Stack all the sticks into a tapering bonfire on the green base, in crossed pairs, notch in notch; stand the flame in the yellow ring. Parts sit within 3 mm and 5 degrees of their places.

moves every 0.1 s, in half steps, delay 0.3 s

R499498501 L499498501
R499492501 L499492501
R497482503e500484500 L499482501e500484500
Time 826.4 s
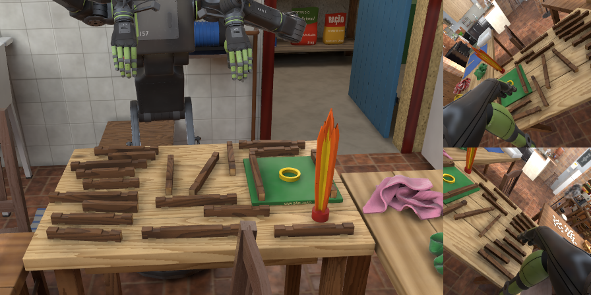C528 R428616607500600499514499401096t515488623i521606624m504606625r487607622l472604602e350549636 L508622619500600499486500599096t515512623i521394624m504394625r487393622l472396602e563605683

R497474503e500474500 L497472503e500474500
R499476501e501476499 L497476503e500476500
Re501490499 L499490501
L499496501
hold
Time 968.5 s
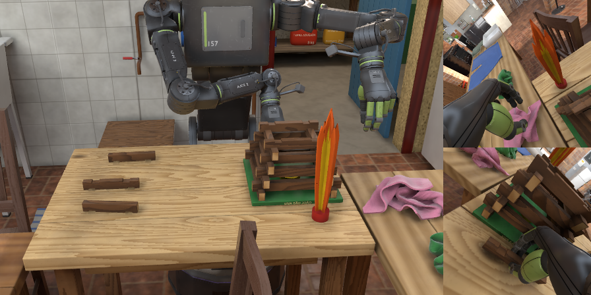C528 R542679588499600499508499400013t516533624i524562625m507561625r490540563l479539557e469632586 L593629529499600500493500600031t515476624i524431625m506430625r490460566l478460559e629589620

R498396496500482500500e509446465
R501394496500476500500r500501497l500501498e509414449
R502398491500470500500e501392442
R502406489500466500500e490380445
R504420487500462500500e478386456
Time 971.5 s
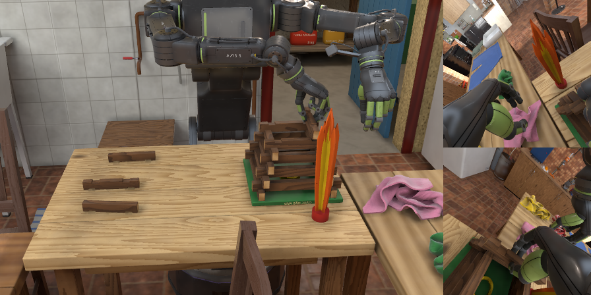C528 R559636551500600500600500504013t515533624i524562625m506561625r490543556l478542550e463589569 L593629529499600500493500600031t515476624i524431625m506430625r490460566l478460559e629589620

R497506500499492499500
R497510500
R497512503
R497510503
R499508501
R499504501
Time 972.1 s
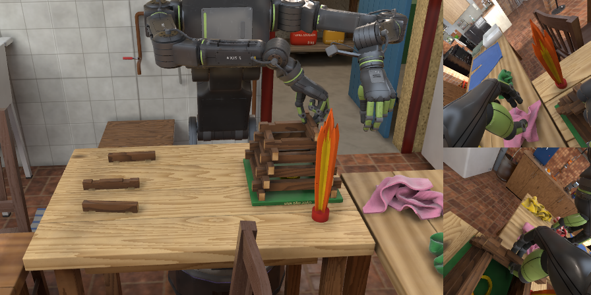C528 R559637550500600499600500508013t515533624i524561625m506561625r490543556l478542550e463591569 L593629529499600500493500600031t515476624i524431625m506430625r490460566l478460559e629590620

hold
hold
R497500503t500508498i500496499m500496499
Rt501500500i500499500m500499500
Rt500498500i500502500m500502500
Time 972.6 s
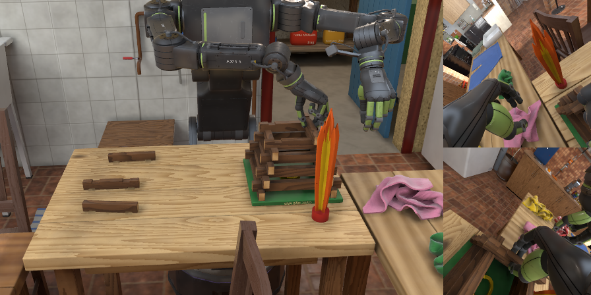C528 R559640550500600499600500508013t515533624i524561625m506561625r490543556l478542550e463592569 L593629529499600500493500600031t515476624i524431625m506430625r490460566l478460559e629590620

Rt500496500i500504500m500504500
Rt500493500i500507500m500507500r500499502l500499501
R497492503t500498500i500502500m500502500
R497474503t500495500i500504500m500504500r500498506l501498505
R493458499t500498500r500499504l501499504
R467454486500498500500m500503500
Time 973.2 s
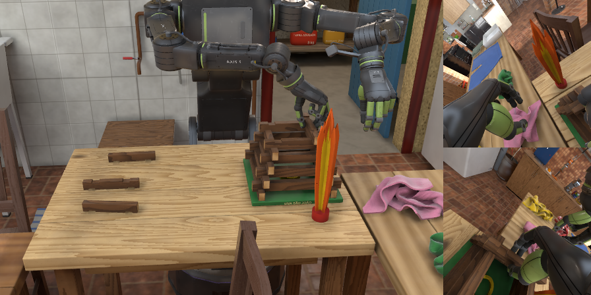C528 R559640550500600499600500508024t515527625i524567625m506566625r490542557l478541551e463592569 L593629529499600500493500600031t515476624i524431625m506430625r490460566l478460559e629590620

R436458475500496500500t500499500r500500502l500499505e453484493
R412474467500494500500r500500502e434490492
R397490465500490500500e426502496
R392506468500488500500r500500502e429518498
R395508473500486500500r500500502e429518504
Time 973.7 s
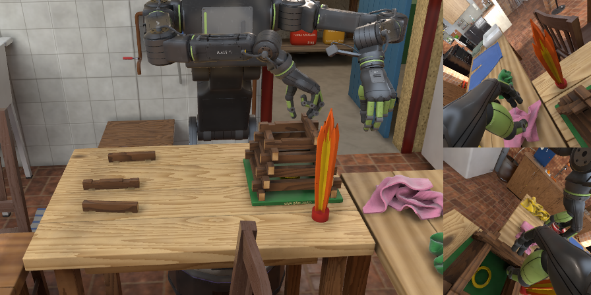C528 R550630547500600499599500510029t515525625i524569625m506569625r490541562l478539557e458589568 L593628529499600500493500600031t515476624i524431625m506430625r490460566l478460559e629589620

R395516476501482501500e437520508
R395518479501480501500r500500502e444518509
R394522480500480500500e444520512
R394524483500478500500r500499501e447518514
R392528486501474501500
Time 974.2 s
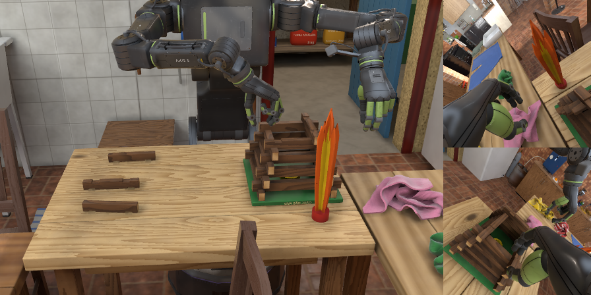C528 R521633538500600499597500524030t515525625i524569625m506569625r490541565l478539559e437592568 L593629529499600500493500600031t515476624i524431625m506430625r490460566l478460559e629589620

R393530490501472501500
R393532493500470500500
R396532496499468501500
R398536500499464501500e474504511
R398538503500464500500
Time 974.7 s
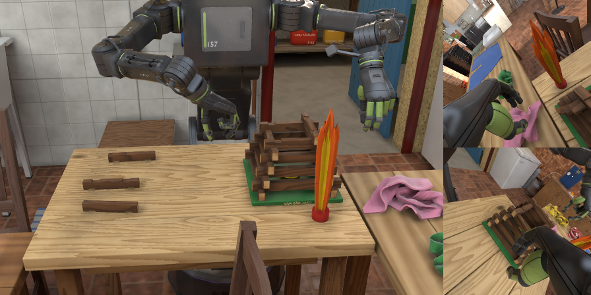C528 R493641534500600500589500546030t515525625i524569625m506569625r490540566l478539559e422597572 L593629529499600500493500600031t515476624i524431625m506430625r490460566l478460559e629589620

R400538504500464500500
R404538508500462503500
R410536511500460503500
R414536512500460500500
R417536514500462500500e488502508
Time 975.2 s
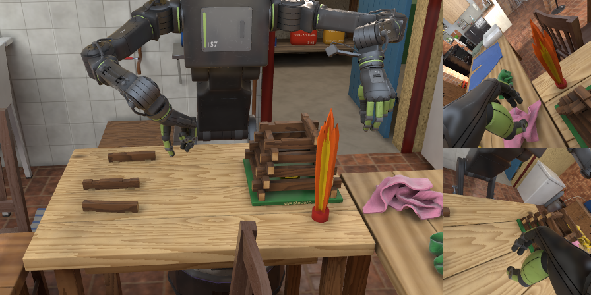C528 R465651534501600500569500572030t515525625i524569625m506569625r490540566l478539559e413600576 L593629529499600500493500600031t515476624i524431625m506430625r490460566l478460559e629589620

R422534516499462501500
R424530515499462501500
R426530517500462500500
R429528517500462500500
R430528518499462501500
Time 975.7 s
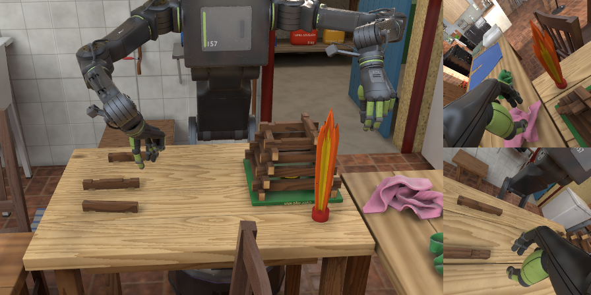C528 R442661537500600500538500592030t515525625i524569625m506569625r490540566l478539559e408602579 L593629529499600500493500600031t515476624i524431625m506430625r490460566l478460559e629589620

R434522516499466501500
R440516510500470500500
R449510508501478501500
R461504505501484501500
R479500503
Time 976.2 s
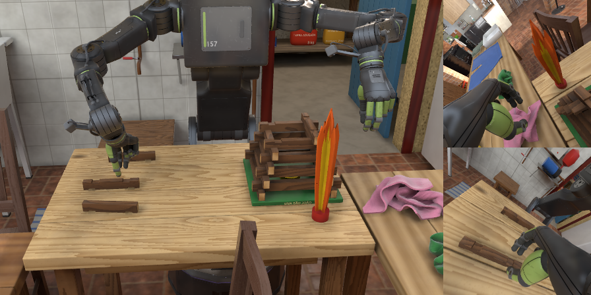C528 R424668541500600500506500600030t515525625i524569625m506569625r490540566l478539559e403603583 L593629529499600500493500600031t515476624i524431625m506430625r490460566l478460559e629589620

Re501494499
hold
hold
hold
hold
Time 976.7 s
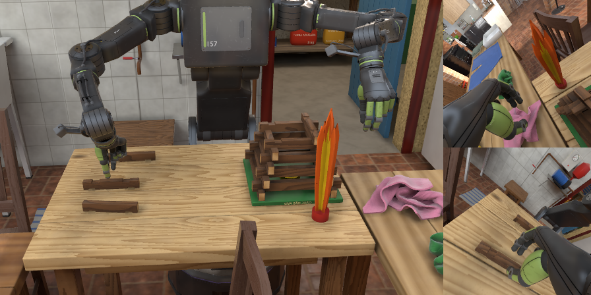C528 R417670542500600501496499600030t515525625i524569625m506569625r490540566l478539559e401603584 L593629529499600500493500600031t515476624i524431625m506430625r490460566l478460559e629589620

hold
R501500501
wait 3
R499516504
R497534506499500499500
R499540504
R500536503t500506500i500494500m500494500
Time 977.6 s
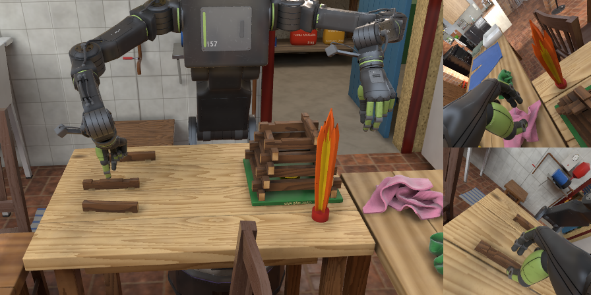C528 R417670541500600501496499600030t515525625i524569625m506569625r490540566l478539559e402603584 L593629529499600500493500600031t515476624i524431625m506430625r490460566l478460559e629589620

R500526503t500502500i500498500m500499500
R500514503t500508498i499497499m500496499r500500499l501500499
R499504501t500505500i500495500m500495500r499500500l501500500
Rt500504500i500496500m500495500
Rm500496501r500500501
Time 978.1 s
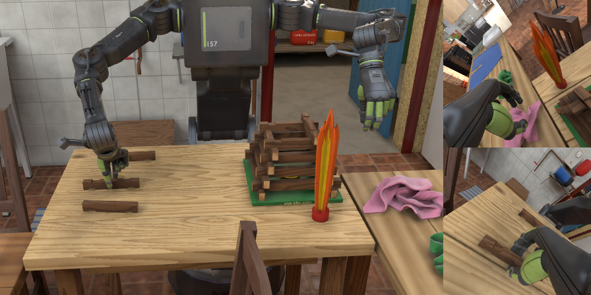C528 R417679542500600500496500600023t515528625i524566625m506566626r490540566l478539559e404607584 L593629529499600500493500600031t515476624i524431625m506430625r490460566l478460559e629589620

Rt500499500i500497500m500499500
Rt501507498i500497499m500497498r500500499
R500496503t501513496i499494498m500494497r500500497l500500498
R500482503t502518494i499493497m500493496l501500497
R501464501499504501500t501516495r500500497
R511454497499514501500m499492497r500500497l501501497
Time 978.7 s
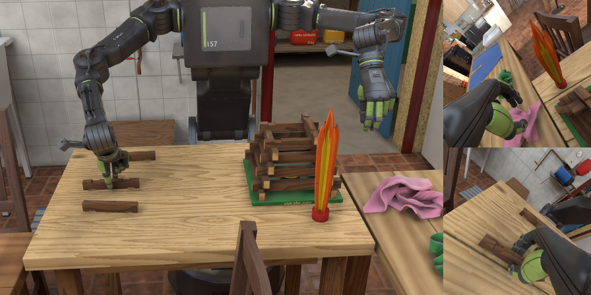C528 R417680542500600500496500600015t515532624i524561625m506562625r490540566l479539559e404607584 L593629529499600500493500600031t515476624i524431625m506430625r490460566l478460559e629589620

R521452492500526500500r500500497
R533454487501534499500r500500497l500500498e511486488
R543456485500538500500m500493497r500500497l500500498e512484487
R552460484500540500500e513488488
R556462486500540500500
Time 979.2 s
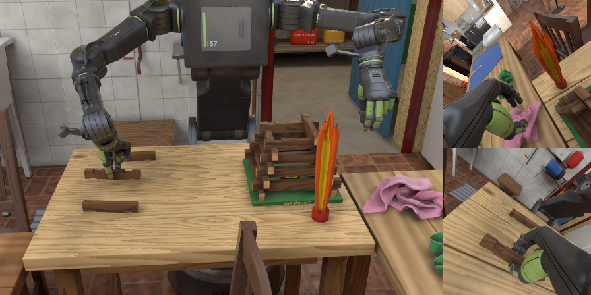C528 R420670540500600500510500600013t515533624i524561625m506561625r490540561l479540555e402604584 L592629529499600500493500600031t515476624i524431625m506430625r490460566l478460559e629589620

R560464487500538500500r500501498l500501498
R563464487500538500500
R567462488499538499500
R572464489499538499500
R575464492501538499500r500501499l500501499
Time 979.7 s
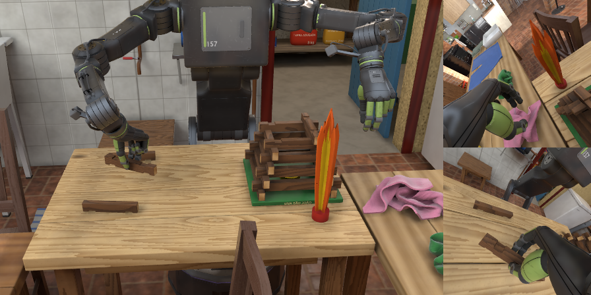C528 R435660536499600500545501589013t515533624i524561625m506561625r490540558l479540552e405602581 L593629529499600500493500600031t515476624i524431625m506430625r490460566l478460559e629589620

R577464491501538499500e512492492
R583464494500540500500e511488491
R589464497500540500500r499502499e512492492
R595464502499538499500e515494489
R599462503499538499500e519492488
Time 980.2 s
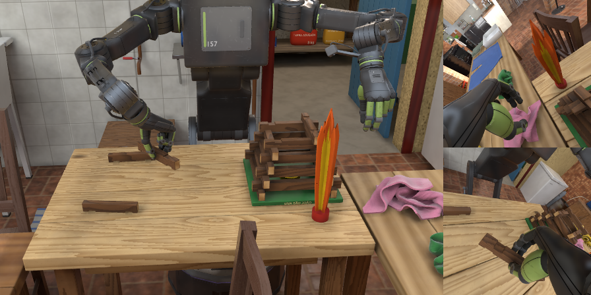C528 R456651532500600500574500568013t515533624i524561625m506561625r490541556l478541551e408600579 L593629529499600500493500600031t515476624i524431625m506430625r490460566l478460559e629589620

R601466507500536500500e526494486
R604468510500534500500e530488484
R604470516500532497500
R605470521500530497500
R603474525500526500500
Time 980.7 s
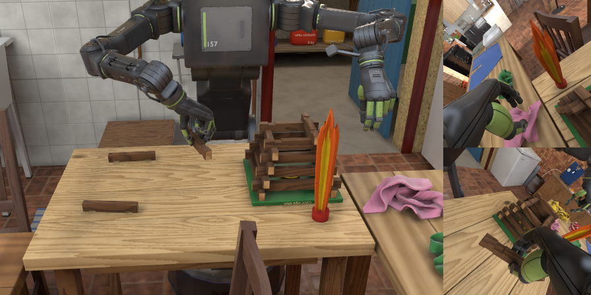C528 R483642532499600500593501538013t515533624i524561625m506561625r490543556l478541551e413598576 L593628529499600500493500600031t515476624i524431625m506430625r490460566l478460559e629589620

R604478528500522500500
R602484533499520499500e554482481
R598488537499518499500
R587494538500512500500
R574500534501508499500
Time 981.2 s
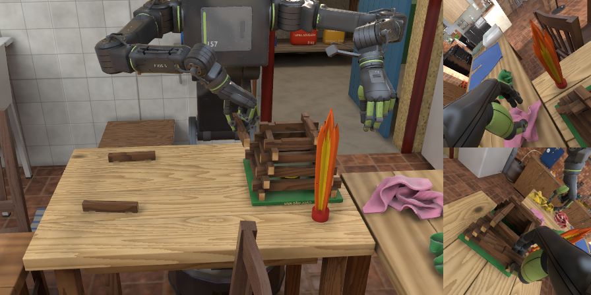C528 R513636538499600500599501514013t515533624i524561625m506561625r490543556l478541551e424595571 L593629529499600500493500600031t515476624i524431625m506430625r490460566l478460559e629589620

R551506527
R531512520499502499500
R512508511
hold
hold
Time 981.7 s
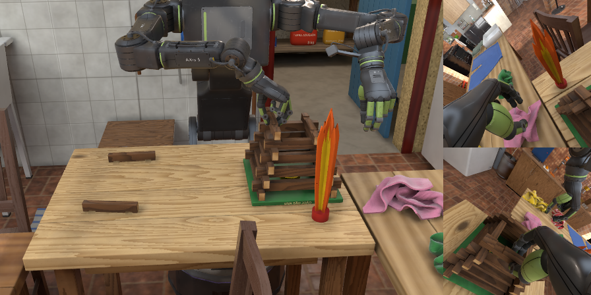C528 R533636546499600500600501505013t515533624i524561625m506561625r490543556l478541551e438592568 L593629529499600500493500600031t515476624i524431625m506430625r490460566l478460559e629589620

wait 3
R496498502
hold
hold
R497496503t502516495
hold
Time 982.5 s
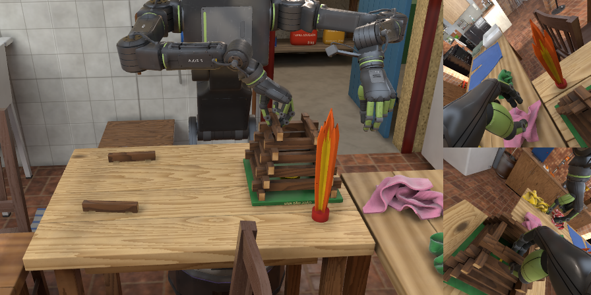C528 R534637547500600499600500505013t515533624i524561625m506561625r490543556l478541551e439593568 L593629529499600500493500600031t515476624i524431625m506430625r490460566l478460559e629589620

R497500503
R497506503
R497510503
R499510501499500499500
R499512501
R499512504
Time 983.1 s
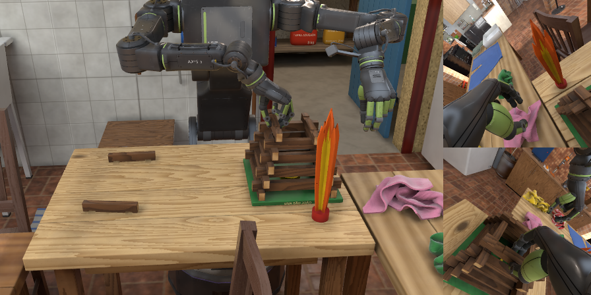C528 R534638547500600499600500505013t515533624i524562625m506561625r490543556l478541551e439593568 L593629529499600500493500600031t515476624i524431625m506430625r490460566l478460559e629589620

R499506504
R499500501
hold
hold
R497498503
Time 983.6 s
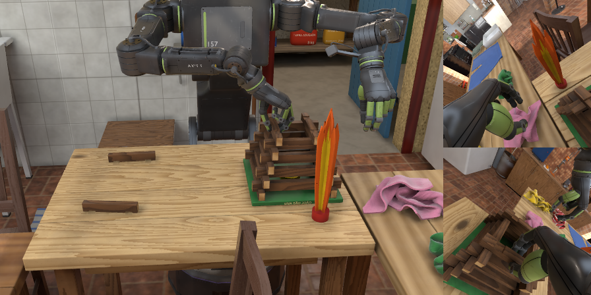C528 R534641547500600499600500505013t515533624i524562625m506561625r490543556l478541551e439595568 L593629529499600500493500600031t515476624i524431625m506430625r490460566l478460559e629589620

Rt501508498i499496499m500496499
R497500503t501500500i500499500m500499500
Rt500498500i500502500m500502500
Rt500496500i500504500m500504500
Rt500494500i500506500m500506500r500499502l500499501
R499496501i500506500m500505500r501497503l501498505
R499484501t500495500m500504500r500498506l500499504
R497464503r500499504l501498504
R489454506500492500500r500500503l501499504
R472458510500478500500r500500502l501499504
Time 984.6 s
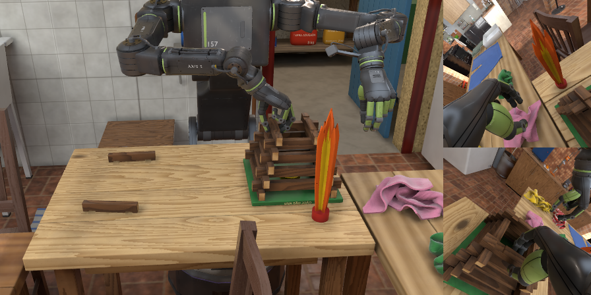C528 R534641547500600499600500505025t516527624i524568625m507567625r490542557l478540552e439596568 L593629529499600500493500600031t515476624i524431625m506430625r490460566l478460559e629589620

R451468515500468500500r500500502l500501503
R432482522500464500500r500500502l500500502
R415494529500462500500r500500502l500500501e448504510
R407504532501462501500r500500502
R400512534501462501500r500500502
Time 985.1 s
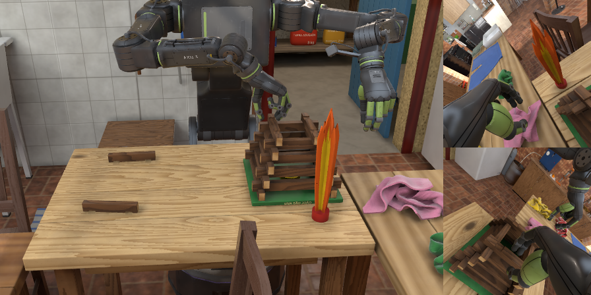C528 R529632549500600499598500519030t515524624i524569625m507569625r490540563l479539558e436593568 L593629529499600500493500600031t515476624i524431625m506430625r490460566l478460559e629589620

R399522535501460501500
R397528537501460501500
R399530535500462500500e437514532
R396536535500464500500
R399540535501464501500
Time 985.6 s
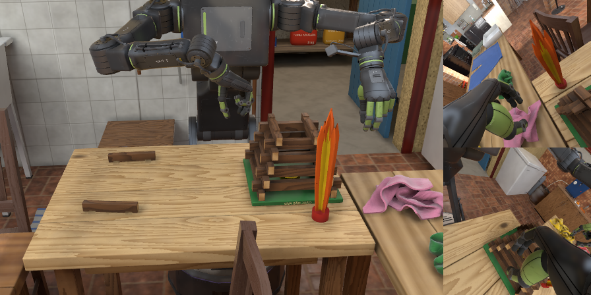C528 R504634557500600499585500553030t515524624i524569625m507569625r490540566l478539559e418596573 L593629529499600500493500600031t515476624i524431625m506430625r490460566l478460559e629589620

R399542535501462501500
R403544534501462501500
R403546534501464501500e454506539
R403550534500464503500
R404550532500462503500
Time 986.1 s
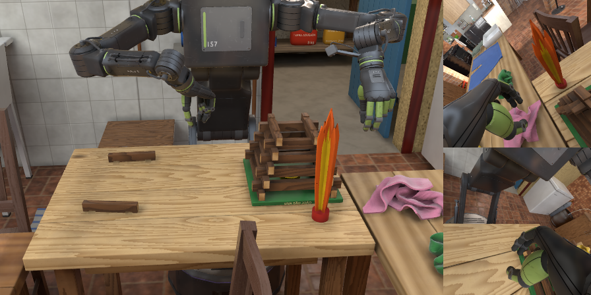C528 R477644566501600499561500579030t515524624i524569625m507569625r490540566l478539559e401601583 L593629529499600500493500600031t515476624i524431625m506430625r490460566l478460559e629589620

R407552532501462501500
R407552532500462500500
R410550532500462500500
R417544530500464500500
R426536525499466501500
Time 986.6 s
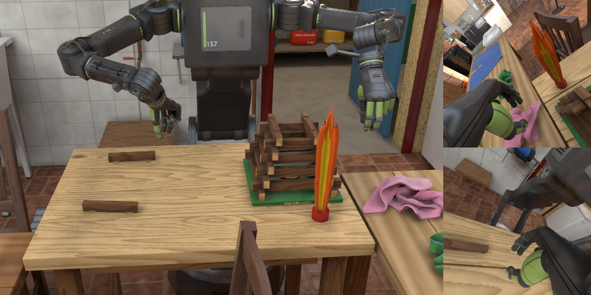C528 R450658575500600500530500595030t515524624i524569625m507569625r490540566l478539559e389603595 L593629529499600500493500600031t515476624i524431625m506430625r490460566l478460559e629589620

R439524520499472501500e481490524
R453512517501480501500
R471504512501488501500
R488500505
R497498503
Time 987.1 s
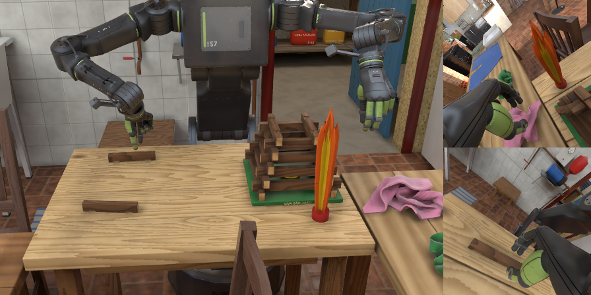C528 R429669582500600500498500600030t515524624i524569625m507569625r490540566l478539559e382603605 L592629529499600500493500600031t515476624i524431625m506430625r490460566l478460559e629589620

hold
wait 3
R503500500
hold
hold
hold
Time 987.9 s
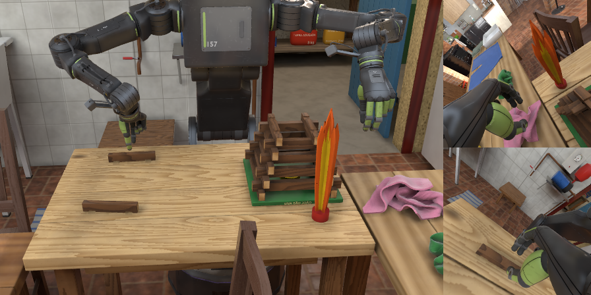C528 R425670583500600501493499600030t515524624i524569625m507569625r490540566l478539559e380602607 L592629529499600500493500600031t515476624i524431625m506430625r490460566l478460559e629589620

R500514500
R500532500499500499500
R500538500
R499534501t500505500i500496500m500494500
R499524501t500511500i500489500m500489500
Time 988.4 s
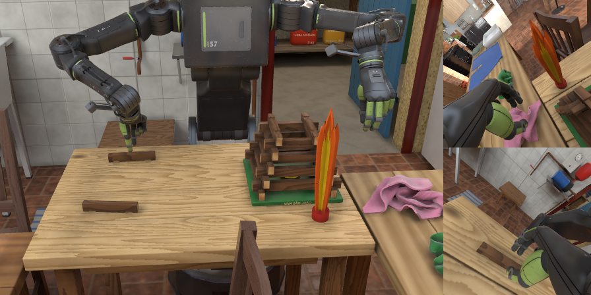C528 R425672583500600500493500600030t515524624i524569625m507569625r490540566l478539559e381603607 L592629529499600500493500600031t515476624i524431625m506430625r490460566l478460559e629589620

R500516503m500493500
Rt500504499i499499500m500498499
Rt501509497i499498499m499496498r500500498l500501498
Rt501515495i498495498m499493497r500500497l501500497
Ri499493498l501501497
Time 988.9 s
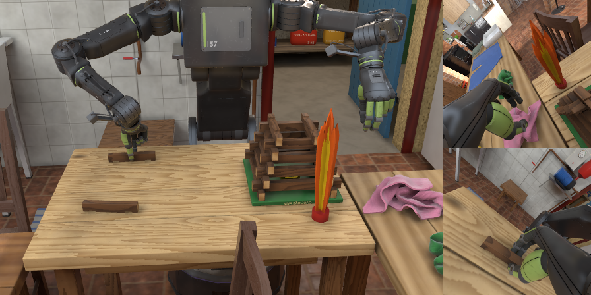C528 R425680583500600500493500600015t515531625i524561625m507562626r490540566l478539559e382606606 L592629529499600500493500600031t515476624i524431625m506430625r490460566l478460559e629589620

Rt501514496i499492498m500492497r500500497l501501497
R499496501m500492497r500500497
R499482501l500500498
R501466501500502500500r500500497l500500498
R518454498500514500500
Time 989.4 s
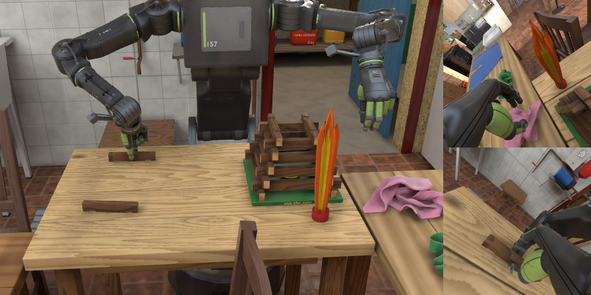C528 R425680583500600500493500600013t516533624i523562625m506561625r490540562l479540556e382606606 L592629529499600500493500600031t515476624i524431625m506430625r490460566l478460559e629589620

R538448494499526501500r500501497l500501498
R551450492500534500500
R558454490500538500500
R560458490500538500500t500515495r499501498l500501498e512494481
R560460490500538500500e510488480
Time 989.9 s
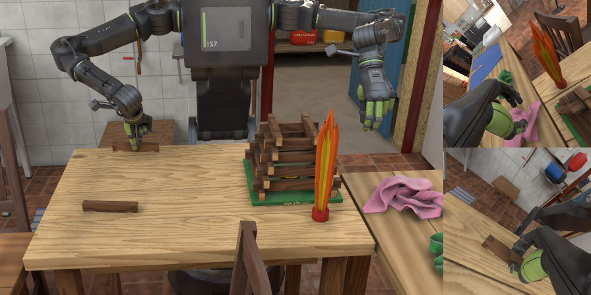C528 R431669582500600500506500600013t516533624i523562625m506561625r490541558l479541553e382604606 L592628529499600500493500600031t515476624i524431625m506430625r490460566l478460559e629589620

R560460490500538500500e512494481
R559462491500538500500r500502499e513500482
R560464490499538499500e511498485
R560466490500538497500e512496484
R560464490501538499500
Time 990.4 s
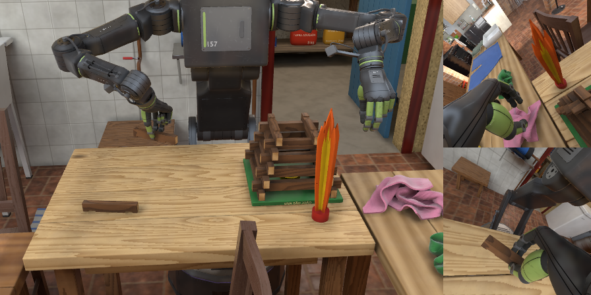C528 R448658578499600500541501591013t515533624i523562625m506561625r490542556l478542551e384602601 L593629529499600500493500600031t515476624i524431625m506430625r490460566l478460559e629589620

R560466490500538500500
R560468490500538500500
R560468490499538499500
R560468490499538499500
R559470491500538500500
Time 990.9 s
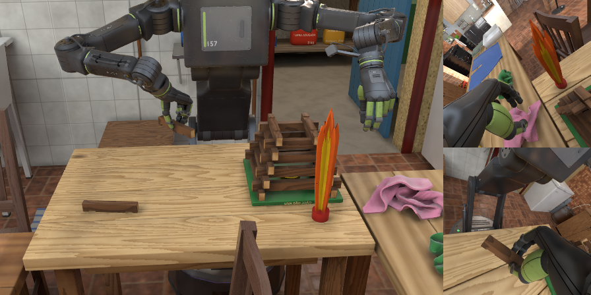C528 R464650575499600500571501571013t515533624i523562625m506561625r490543555l478542550e388601596 L593629529499600500493500600031t515476624i524431625m506430625r490460566l478460559e629589620

R559472491500538500500
R558472490499538499500e521486476
R556472491499538499500e521484476
R556474491500538500500e523484475
R556474491500538500500
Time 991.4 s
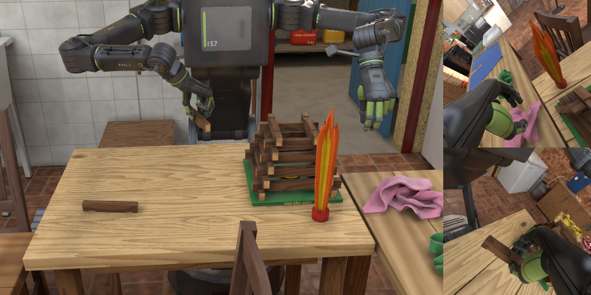C528 R481642572499600500591501541013t515533624i523562625m506561625r490543555l478542550e393600590 L593629529499600500493500600031t515476624i524431625m506430625r490460566l478460559e629589620

R556474491499540499500
R553476491500540497500
R553476491501538499500
R553478491500538500500
R553480491500538500500
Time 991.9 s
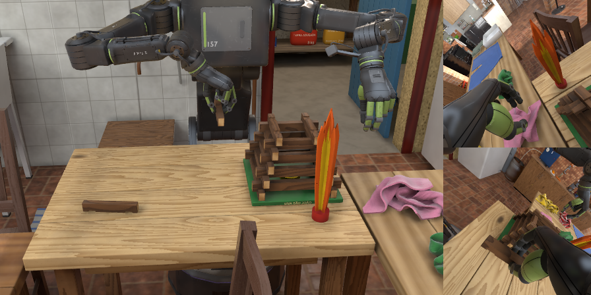C528 R497635568499600499600501506013t515533624i523562625m506561625r490543555l478542550e400596583 L593629529499600500493500600031t515476624i524431625m506430625r490460566l478460559e629589620

R552480493500538500500
R549480493499540499500
R548482492499540499500
R548482492500538500500
R546484493500538500500
